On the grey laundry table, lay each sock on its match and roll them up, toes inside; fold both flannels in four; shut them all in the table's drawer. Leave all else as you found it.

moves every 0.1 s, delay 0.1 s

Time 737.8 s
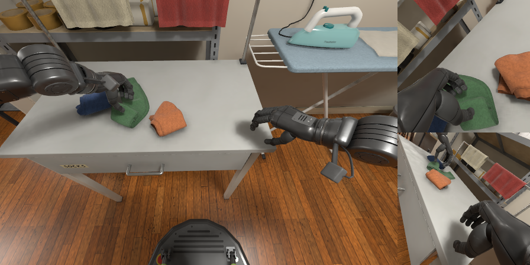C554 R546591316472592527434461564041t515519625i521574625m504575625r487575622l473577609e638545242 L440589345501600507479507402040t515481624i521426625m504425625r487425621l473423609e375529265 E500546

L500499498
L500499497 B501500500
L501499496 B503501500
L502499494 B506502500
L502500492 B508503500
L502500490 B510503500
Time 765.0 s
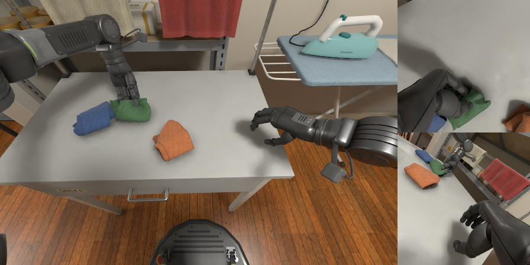C554 R546592316472592527434461564041t515519625i521574625m504575625r487575622l473577609e638545242 L445596352530561426522421444006t516468625i521447626m506447626r487450621l472447610e410534299 E500546

L498495503513500505500t498517499i499480499m499478499r500479500l501479499
L498496503514500505500t499517499i499481498r501490499
L498496502514500505500t500507500i500491500r501494499l502495499
L499497501514499505500t500501500m500499500
L498497501514499506500
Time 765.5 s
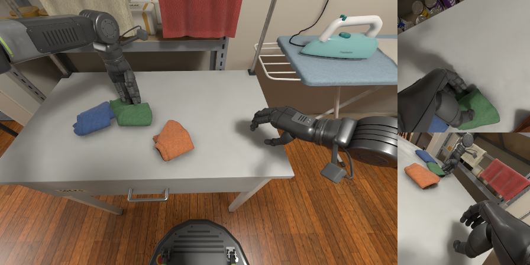C554 R546592316472592527434461564041t515519625i521574625m504575625r487575622l473577609e638545242 L444595354524577441529436428046t515484624i521422625m504423625r488425621l472422609e405527295 E500546

L499498501514500506500i500501500
L499498502514500505500
L499499501514500505500e489496491
L498498502514500505500
L498498501514500506500
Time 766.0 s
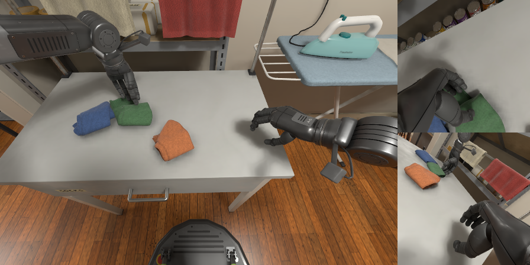C554 R546592316472592527434461564041t515519625i521574625m504575625r487575622l473577609e638545242 L443595356516591461534458416044t515483624i521423626m504424625r488423621l473421609e400522290 E500546

L499495500514500506500
L500492499514500505500e491495491
L500490498514500505500e491498492
L500489498514500505500e492499493
L500489498514500505500
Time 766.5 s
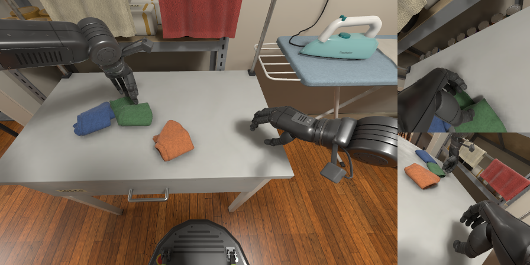C554 R546592316472592527434461564041t515519625i521574625m504575625r487575622l473577609e638545242 L443593357507598483537482409044t515483624i521423626m504424625r488423621l473421609e396520286 E500546

L500487498514500505500
L500487497513500506500
L500489497512500505500
L500492498509500503500
hold
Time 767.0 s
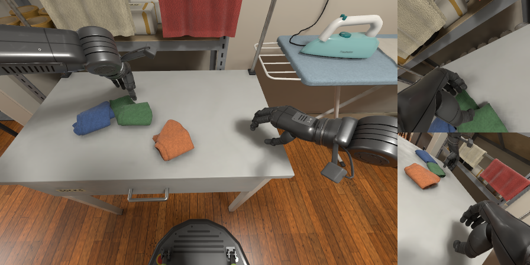C554 R546591316472592527434461564041t515519625i521574625m504575625r487575622l473577609e638545242 L443588357498600505537505407044t515483624i521423626m504424625r488423621l473421609e394518283 E500546

hold
hold
hold
L500499491501501501500t500503500i500497500m500497500r500497500l500497500
L501499483502503501500t500505500i500495500m500495500r500495500l500495500
L501499476503505501500t500504500i500496500e483510489
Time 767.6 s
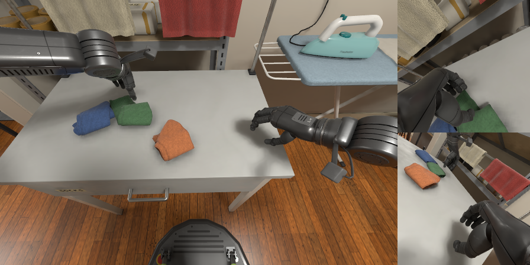C554 R546591316472592527434461564041t515519625i521574625m504575625r487575622l473577609e638545242 L443587356498600507537507407046t515484624i521423626m504423625r488422621l473420609e393517282 E500546

L501499474504507501500
L501500473504507501500
L501501473504508501500
L501500475504508501500
L501501476505509501500
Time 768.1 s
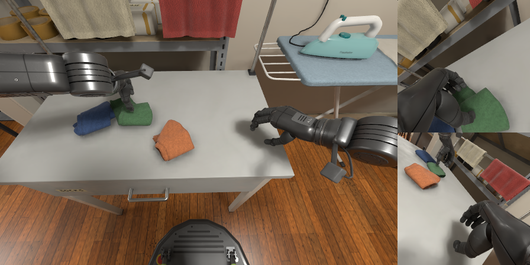C554 R546592316472592527434461564041t515519625i521574625m504575625r487575622l473577609e638545242 L444588345497599513527514405053t515487624i521419626m504419625r488418621l473416609e386521276 E500546

L501501480505509501500
L500502484505508501500
L500502489504507501500
L500504494503506501500
L500510498e495512499
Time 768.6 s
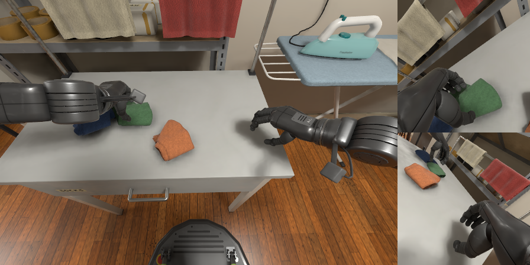C554 R546592316472592527434461564041t515519625i521574625m504575625r487575622l473577609e638545242 L444588337497598522513522403053t515487624i521419626m504419625r488418621l473416609e379525270 E500546

L499516500501501500500e497515503
L499520500
L499520501
L500520501
L500517501
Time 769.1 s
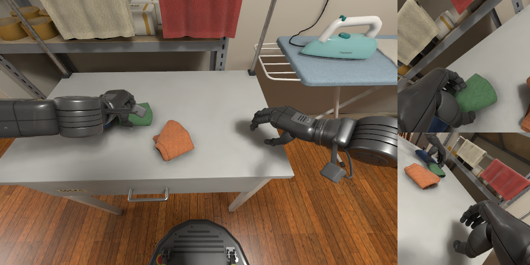C554 R546592316472592527434461564041t515519625i521574625m504575625r487575622l473577609e638545242 L444596337497597524510524403053t515487624i521419626m504419625r488418621l473416609e378531271 E500546

L500510500
hold
hold
hold
L500500501t500496500i500503500m500502500r500503500l500502500
L500499502t500494500i500505500m500505500r500505500l500504500
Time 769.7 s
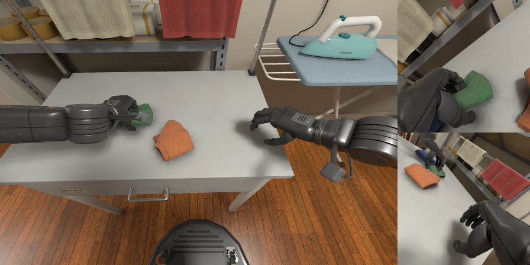C554 R546592317472592527434461564041t515519625i521574625m504575625r487575622l473577609e638545243 L444601337497597524510524404054t515487624i521419626m504419625r488418621l473416609e379534272 E500546

L500499502i500505500r500505500l500504500
L499499502t500496500i500505500m500504500r500505500l500504500
L499499502t500496500i500505500m500504500r500505500l500504500
L499499502i500506500m500504500r500505500l500504500
L500499502t500496500i500506500m500504501r500505500l500504500
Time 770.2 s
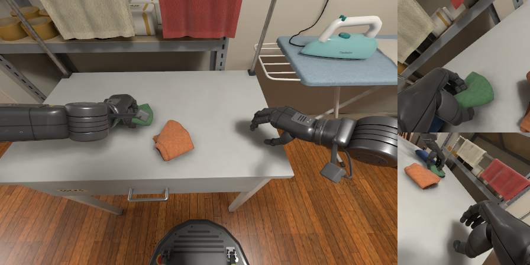C554 R546592316472592527434461564041t515519625i521574625m504575625r487575622l473577609e638545242 L444601338497597524510524403041t515480624i521425626m504425625r488425621l473422609e379533273 E500546

L500499502t500496500i500506500m500504501r500504500l500504500
L500499502t500496500i500507499m500505500r500504500l500504500
L499499502t500496500i500507500m500505500r500505500l500505500
L499499502t500496500i500506500m500505500l500505500
L499499502t500496500i500506500m500505500r500505500l500505500
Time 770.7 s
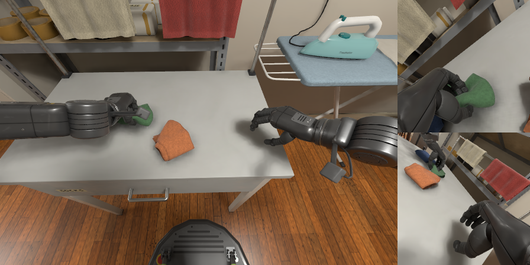C554 R546592316472592527434461564041t515519625i521574625m504575625r487575622l473577609e638545242 L444600340497597524510524403028t515475624i521433626m504432625r488432621l472429609e379533273 E500546

L500499502t500495500i500508499m500505500r500505500l500505500
L500499502t500495500i500508499m500505500r500505500l500505500
L500499502t500495500i500507500m500505500r500505500l500505500
L499499502t500494500i500506500m500505500r500505500l500505500
L499499502t500493499i500508499m500505499r500505500l500506500
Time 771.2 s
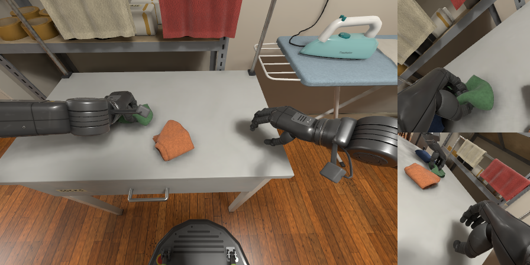C554 R546592316472592527434461564041t515519625i521574625m504575625r487575622l473577609e638545242 L444600341497597524510524403015t515470625i521441626m504439626r488440622l472437609e379533273 E500546

L499500502t500492499i500509498m500506499r500505500l500506500
L499500502t500497499i500509498m500506500r500505500l500506500
L500500502i500503499r500505500l500506500
L499499502m500506500r500506500l501506500
Lm500507499r500506500
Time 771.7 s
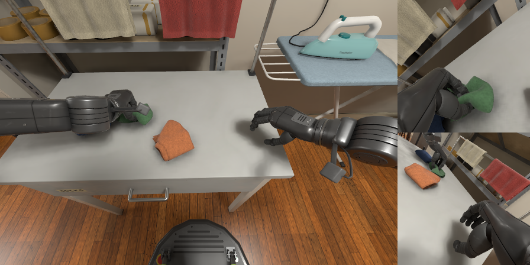C554 R546592316472592527434461564041t515519625i521574625m504575625r487575622l473577609e638545243 L444600342497597524510524403011t515471626i522446626m504445626r487447622l472447610e380533274 E500546

L499500501m500507499
Lt500488497i499506498m500504498
Lt501474492i499513495m501507496
Lt503462485i498519492m501510494
Lt504460482i498520491m501511494
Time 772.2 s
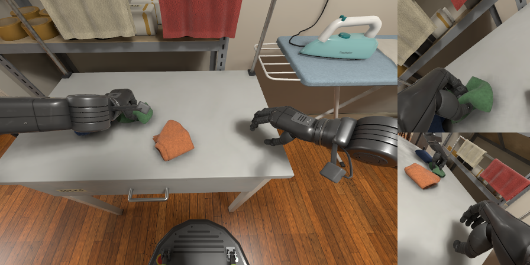C554 R546592316472592527434461564041t515519625i521574625m504575625r487575622l473577609e638545242 L444599343497597524510524403008t516470625i521447626m504448626r487452622l473451609e380533274 E500546

Li497521491m501512494
Lt503461482i497522490
Li498523490
Lm500513493
Lt504461481i498524489m500514493
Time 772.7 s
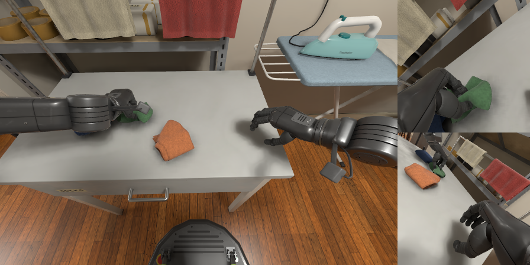C554 R546592317472592527434461564041t515519625i521574625m504575625r487575622l473577609e638545242 L444599343497597524510524403006t516467625i521446627m504447627r487452622l473451609e380533274 E500546

hold
L500500499499500500500t504460481
L503499498497500500500i498524489e503494503
L506497497496499499500e507491506
L509496496494499499500m504514493
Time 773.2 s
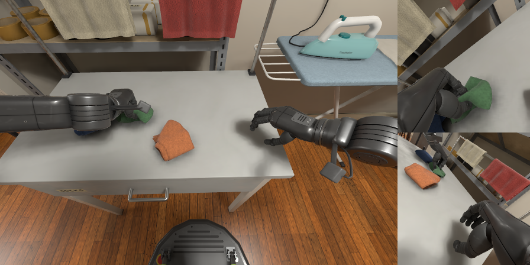C554 R546592316472592527434461564041t515519625i521574625m504575625r487575622l473577609e638545242 L445599342497598522510522403005t516467625i521446627m501448626r487452622l473451609e380532274 E500546

L511496496494499499500
L510495497493499499500i497524489
L508496498492499499500
L505495499492498499500
L503495500492498499500
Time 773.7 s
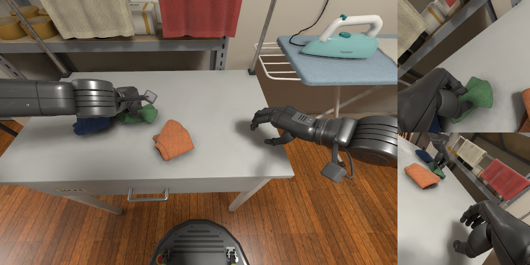C554 R546591316472592527434461564041t515519625i521574625m504575625r487575622l473577609e638545242 L449597341499599510512511401005t517468625i521447626m504448627r487452622l473451609e384528277 E500546

L501494501491498499500
L501494501490498498500
L501494501490498498500
L501495502490498498500
L500495502490498499500
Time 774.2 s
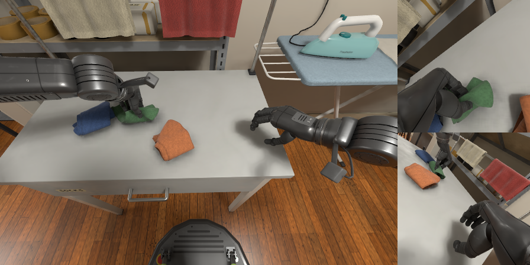C554 R546591316472592527434461564041t515519625i521574625m504575625r487575622l473577609e638545242 L450595341501600495516495401005t517468625i521447626m504449627r487452622l473451609e386525279 E500546

L500495502489497498500e508493505
L500495502489497498500
L499495503490496498500r500501499
L498496503490495498500
L498496504490494497500
